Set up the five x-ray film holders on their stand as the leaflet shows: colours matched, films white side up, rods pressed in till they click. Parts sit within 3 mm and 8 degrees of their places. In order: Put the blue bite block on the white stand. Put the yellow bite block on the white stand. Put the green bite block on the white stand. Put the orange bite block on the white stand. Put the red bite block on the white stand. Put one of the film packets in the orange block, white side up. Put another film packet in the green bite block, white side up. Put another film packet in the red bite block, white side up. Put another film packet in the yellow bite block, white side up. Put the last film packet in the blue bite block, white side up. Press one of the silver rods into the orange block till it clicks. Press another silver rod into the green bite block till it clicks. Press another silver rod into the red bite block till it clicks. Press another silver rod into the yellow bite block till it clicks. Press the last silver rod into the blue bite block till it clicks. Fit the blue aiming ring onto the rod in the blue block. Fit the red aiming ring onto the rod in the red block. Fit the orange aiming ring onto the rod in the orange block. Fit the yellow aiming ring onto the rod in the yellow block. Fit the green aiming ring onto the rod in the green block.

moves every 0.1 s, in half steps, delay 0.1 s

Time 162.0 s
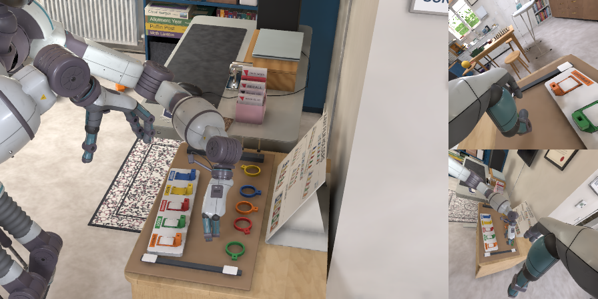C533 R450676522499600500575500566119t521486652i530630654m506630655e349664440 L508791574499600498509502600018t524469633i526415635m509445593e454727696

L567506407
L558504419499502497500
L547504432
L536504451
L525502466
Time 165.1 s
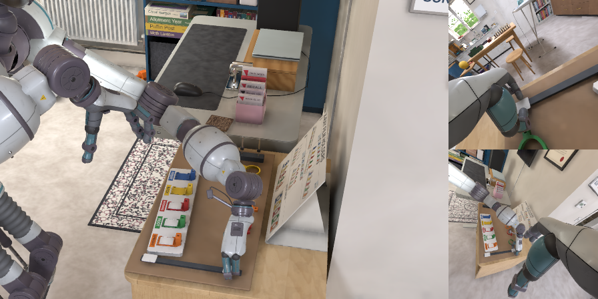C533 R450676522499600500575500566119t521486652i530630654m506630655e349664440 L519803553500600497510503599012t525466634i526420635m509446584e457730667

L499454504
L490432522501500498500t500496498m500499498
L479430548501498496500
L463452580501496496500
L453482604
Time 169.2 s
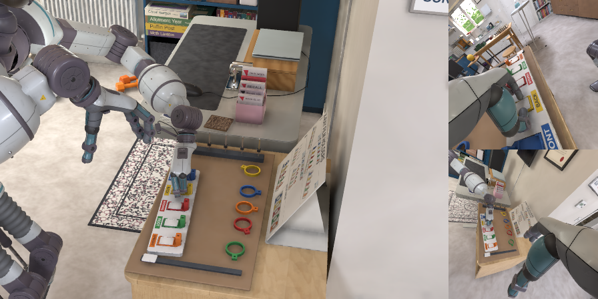C533 R450676522500600500575500566119t521486652i530630654m506630655e349664440 L477801642501600497501503600012t524465633i527421635m509445581e415718756

L502500501t500501500i500498500
Lt500502500
Li500497500
Lt500501500i500498500
Lt500499500i500498500m500501503
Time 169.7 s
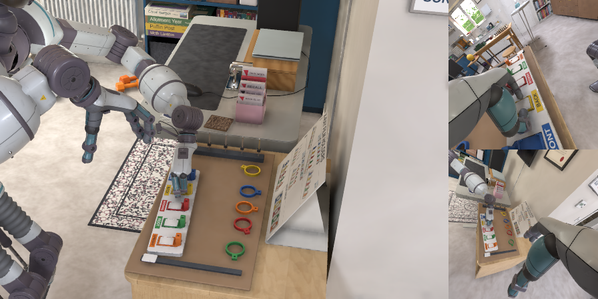C533 R450676522499600500575500566119t521486652i530630654m506630655e349664440 L477801642500600497501503600016t524468633i527418635m509445581e415718756

Li499499500m500501507
Lm500500508
Lm500500507
hold
L500496500m500500503
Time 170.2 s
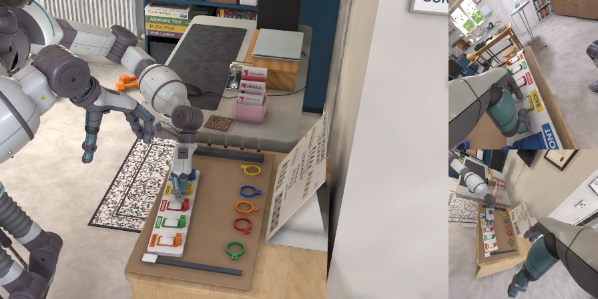C533 R450676522499600500575500566119t521486652i530630654m506630655e349664440 L477801642501600497501503600015t524467633i526417635m509446591e415718756

L499478497
L498456493500502500500t500502500i500498500
L494446470500516500500t500505500i499495500
L487454440500534500500t500506500i499494500e551498465
L480472406500554500500
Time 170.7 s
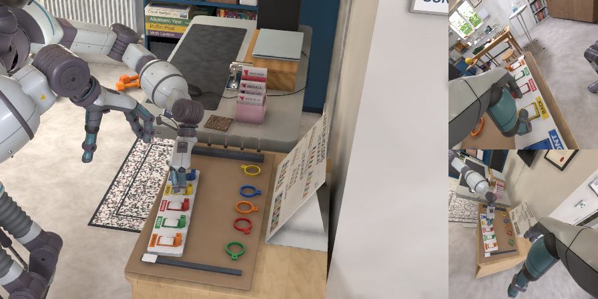C533 R450676522500600500575500566119t521486652i530630654m506630655e349664440 L475791636501600496512504599022t524471633i525412635m509446593e420716754

L477488386502566501500
L472500374501572503500t500501500i500499500
L471502371502572501500
L471506371502572501500
L471506371502572501500
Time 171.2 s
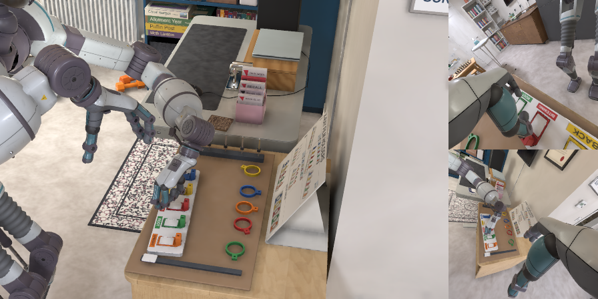C533 R450676522499600500575500566119t521486652i530630654m506630655e349664440 L469790606499600497567503574025t524474633i525410635m509446593e443724724

L471506371502572501500e580508333
L472506374502572501500
L474504376502570501500
L472506380502566501500
L476504394501558498500
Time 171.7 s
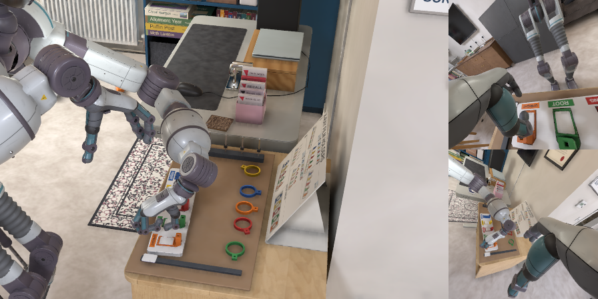C533 R450676522499600500575501566119t521486652i530630654m506630655e349664440 L462792574496600499598504520025t524474633i525410635m509446593e459725680

L478504412501550498500
L486502438501536498500
L490502456501524498500
L495502479501512498500
hold
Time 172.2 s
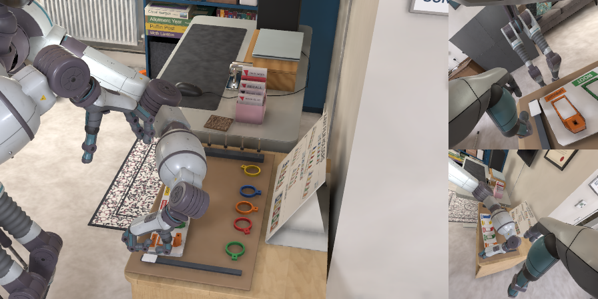C533 R450676521499600500575500566119t521486652i530630654m506630655e349664440 L458793558497600500599503490025t524474633i525410635m509446593e461723657

L502500501
hold
L501502503
L500514511
L502528520
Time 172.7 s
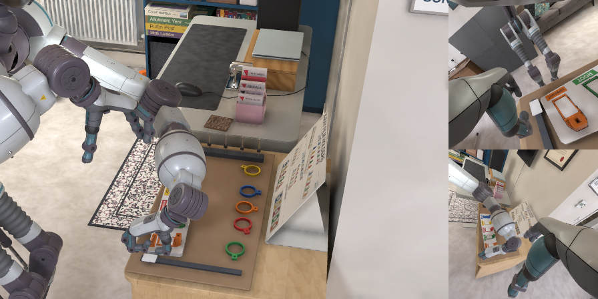C533 R450676522499600500575500566119t521486652i530630654m506630655e349663440 L458794559497600500600503490025t524474633i525410635m509446593e461723657

L502538524
L503542520499502497500
L500538513
L501528504
L500514500
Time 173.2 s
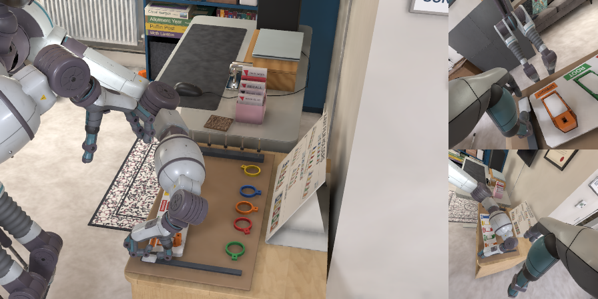C533 R450676522499600500575500566119t521486652i530630654m506630655e349664440 L459803563498600499599502490025t524474633i525410635m509446593e459727660

hold
Lt500498500
Lt500495500
hold
hold
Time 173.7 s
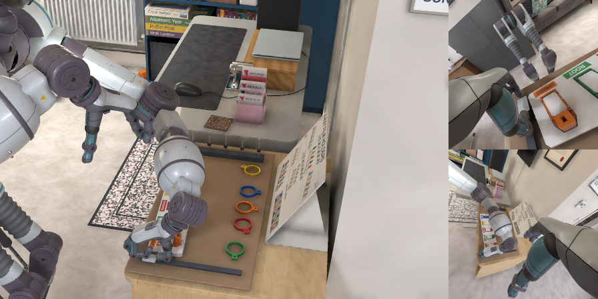C533 R450676522499600500575500566119t521486652i530630654m506630655e349663440 L459803563499600499599501490022t524470633i525410635m509446593e459727660

Lt500498500
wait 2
Lt500502500
Lt500501500i500503499m500500499
Lt500500499i500504499m500501496
Lt500499500
Lm500500496
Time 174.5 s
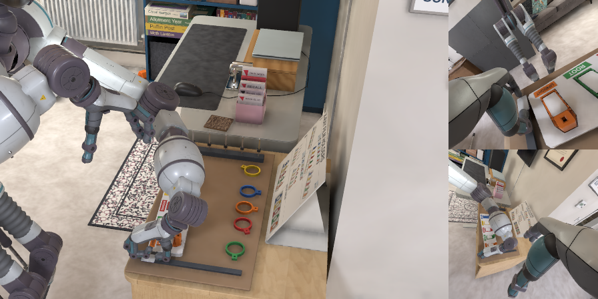C533 R450676522500600500575500566119t521486652i530630654m506630655e349664440 L459803563498600499599502489019t524469632i525411635m509446590e459727660

Lt500499500m500500496
Lt500499500i500503500m500500496
Lm500500496
Lm500500496
L500500500m500499497
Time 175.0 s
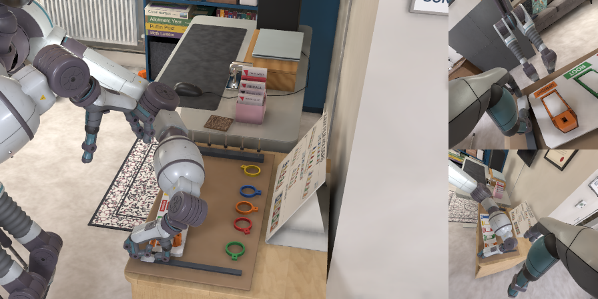C533 R450676522500600500575500566119t521486652i530630654m506630655e349663440 L459803563498600500599502489018t524468633i525412635m509446584e459727660

Lm500499498
Lt500498499i501504499
hold
hold
L504502501
L506504502502500501500t500498500
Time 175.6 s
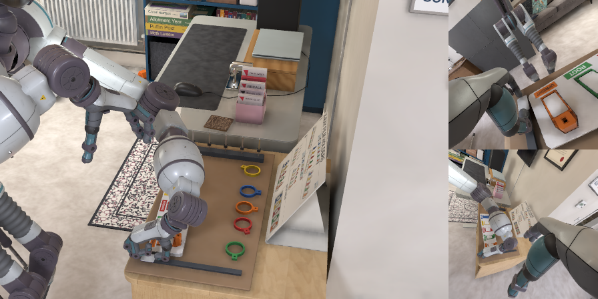C533 R450676522500600500575500566119t521486652i530630654m506630655e349663440 L458803563498600500599502490019t524468633i525412635m509445581e459727660

hold
Li500504499
hold
hold
L504480501
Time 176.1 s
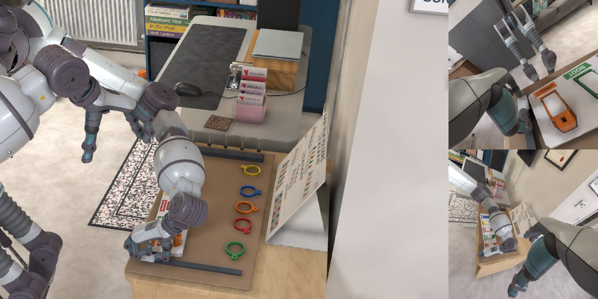C533 R450676522500600500575500566119t521486652i530630654m506630655e349663440 L459803563498600500599502490019t524468633i525412635m509445581e459727660

L508454507
L527436526
L548442551t500497499
L570462571499502502500
L585486585
